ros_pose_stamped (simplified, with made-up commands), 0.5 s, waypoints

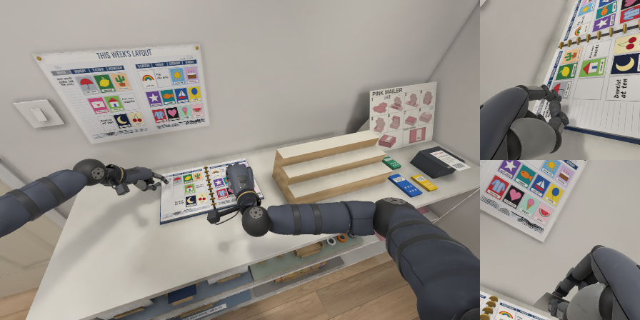R 577 -42 134, 73 19 -66, 68 -3 74, 0, tips 15 42 123, 17 52 125, 7 45 63, -10 43 56, -22 42 51. L 619 247 49, 3 -2 -100, -74 67 -3, 0, tips 33 -78 94, 28 -110 121, 6 -41 64, -10 -37 59, -22 -38 54. Base. Head -9 42. Camera 133 -13 605, 73 -11 -67, -15 -99 0
right_pose: {position: {x: 0.5766, y: -0.0422, z: 0.1343}, orientation: {x: 0.626, y: 0.662, z: 0.349, w: 0.220}}
right_gripper: {position: 0.0000}
right_thumb: {thumb_x: 0.0153, thumb_y: 0.0417, thumb_z: 0.1234}
right_index: {index_x: 0.0165, index_y: 0.0521, index_z: 0.1252}
right_middle: {middle_x: 0.0067, middle_y: 0.0453, middle_z: 0.0629}
right_ring: {ring_x: -0.0100, ring_y: 0.0430, ring_z: 0.0557}
right_little: {little_x: -0.0220, little_y: 0.0420, little_z: 0.0506}
left_pose: {position: {x: 0.6186, y: 0.2474, z: 0.0485}, orientation: {x: -0.404, y: 0.915, z: -0.015, w: 0.007}}
left_gripper: {position: 0.0000}
left_thumb: {thumb_x: 0.0327, thumb_y: -0.0779, thumb_z: 0.0944}
left_index: {index_x: 0.0284, index_y: -0.1098, index_z: 0.1215}
left_middle: {middle_x: 0.0057, middle_y: -0.0406, middle_z: 0.0640}
left_ring: {ring_x: -0.0097, ring_y: -0.0373, ring_z: 0.0587}
left_little: {little_x: -0.0222, little_y: -0.0380, little_z: 0.0542}
base: {forward: 0.0000, left: 0.0000, turn_left: 0.000}
head: {pan: -0.155, tilt: 0.735}

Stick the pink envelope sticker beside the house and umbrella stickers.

right_pose: {position: {x: 0.6178, y: 0.1213, z: 0.0813}, orientation: {x: 0.637, y: 0.647, z: 0.358, w: 0.220}}
right_thumb: {thumb_x: 0.0180, thumb_y: 0.0517, thumb_z: 0.1195}
right_index: {index_x: 0.0181, index_y: 0.0422, index_z: 0.1213}
right_middle: {middle_x: 0.0067, middle_y: 0.0445, middle_z: 0.0625}
right_ring: {ring_x: -0.0101, ring_y: 0.0433, ring_z: 0.0556}
right_little: {little_x: -0.0216, little_y: 0.0421, little_z: 0.0506}
left_pose: {position: {x: 0.6185, y: 0.2473, z: 0.0487}, orientation: {x: -0.403, y: 0.915, z: -0.016, w: 0.007}}
left_thumb: {thumb_x: 0.0325, thumb_y: -0.0777, thumb_z: 0.0947}
left_index: {index_x: 0.0285, index_y: -0.1092, index_z: 0.1212}
left_middle: {middle_x: 0.0057, middle_y: -0.0406, middle_z: 0.0639}
left_ring: {ring_x: -0.0097, ring_y: -0.0373, ring_z: 0.0586}
left_little: {little_x: -0.0219, little_y: -0.0375, little_z: 0.0548}
base: {forward: 0.0001, left: 0.0000, turn_left: -0.001}
